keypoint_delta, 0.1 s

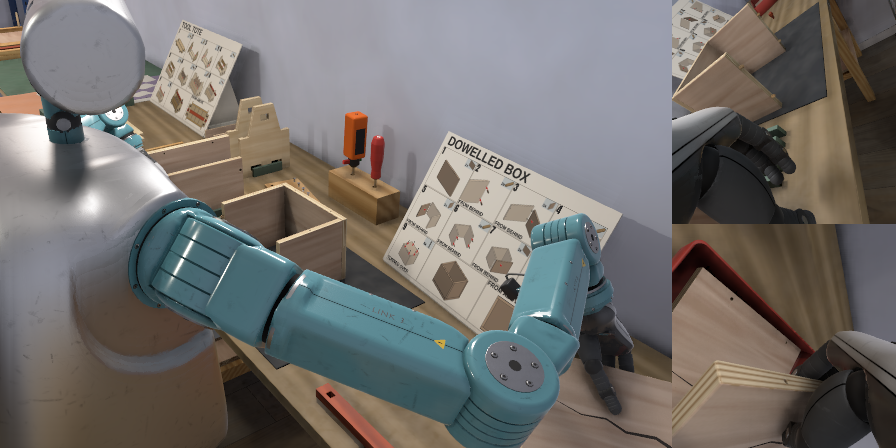R 358 616 642, -7 73 -68, 80 45 39, 0, tips -4 39 119, 20 43 121, 4 57 126. L -389 675 1288, -1 100 0, -92 0 40, 37, tips 14 -21 125, 21 -72 125, 4 -72 125. Base. Camera 739, 1 48 88, 100 -1 0

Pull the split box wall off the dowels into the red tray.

R496521506506499497509495494t533536480i499488493m502475484 L500500500504501499496500502t500500499i499501500m500500500 B500500500
